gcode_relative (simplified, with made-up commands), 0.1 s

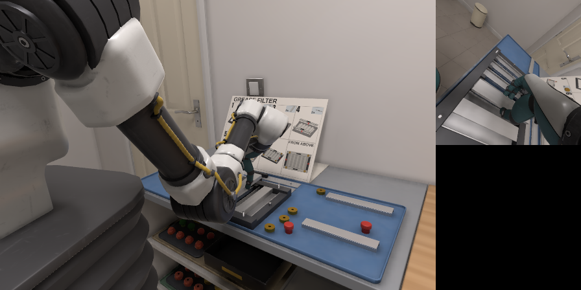R 535 -163 915, 5 -2 -100, 33 95 0, 25, tips 15 26 124, 24 66 125, 6 66 125, -10 43 56, -22 42 50. Base. Camera -191 -405 1284, 88 37 -30, 37 -93 -7

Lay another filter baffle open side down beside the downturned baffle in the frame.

G91 G1 X0.0 Y0.3 Z-3.0 A0.0 B0.0 C0.0 S10.9
